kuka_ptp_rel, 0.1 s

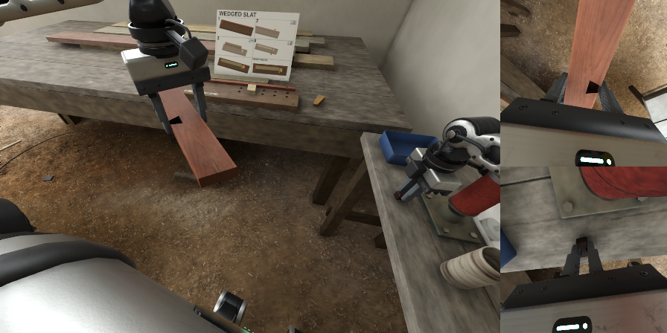R joints 72 33 -80 63 -103 84 -77, 557 -243 805, 0 0 -100, -96 -28 0, 15. L joints 127 67 -107 122 111 -97 -71, 341 269 1036, 0 0 -100, -81 58 0, 57. Torso joints 372. Base. Head 24 48. Camera 112 32 1244, 61 27 -74, 41 -91 0

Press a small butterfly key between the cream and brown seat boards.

R: PTP_REL {A1 1.23, A2 0.59, A3 0.36, A4 1.28, A5 0.47, A6 1.57, A7 0.54}
R: GRIP(0.0)
L: PTP_REL {A1 0.03, A2 0.08, A3 0.01, A4 0.07, A5 -0.01, A6 -0.01, A7 0.00}
L: GRIP(46.5)
